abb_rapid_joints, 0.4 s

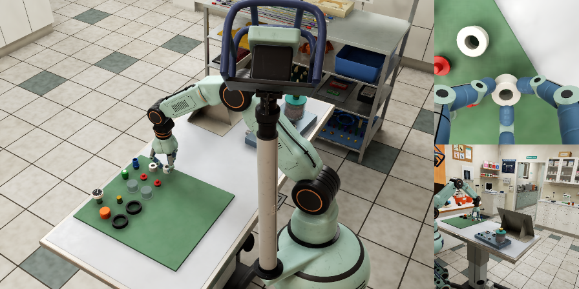R joints -30 35 86 -5 53 157, 474 282 57, 0 -1 -100, -55 -84 1, 29, tips 0 -22 146, 19 10 146, -20 12 146. Torso joints 282. Base. Camera -721 733 1225, 67 -37 -64, -49 -87 0
MoveAbsJ [-30.4,34.8,86.3,-5.0,52.8,156.6], vmax, fine, tool0;
g_MoveTo 28.6;
Set_thumb [0.0,-22.3,146.0];
Set_index [18.9,10.4,146.3];
Set_middle [-19.8,11.6,146.1];
Set_torso [282.1];
Set_base [0.0,0.0,0.0];

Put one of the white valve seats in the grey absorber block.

MoveAbsJ [-22.8,25.9,96.5,-4.1,51.0,148.5], vmax, fine, tool0;
g_MoveTo 13.3;
Set_thumb [0.0,-15.8,143.7];
Set_index [10.0,6.5,142.3];
Set_middle [-11.5,6.6,142.9];
Set_base [0.0,-0.1,0.0];
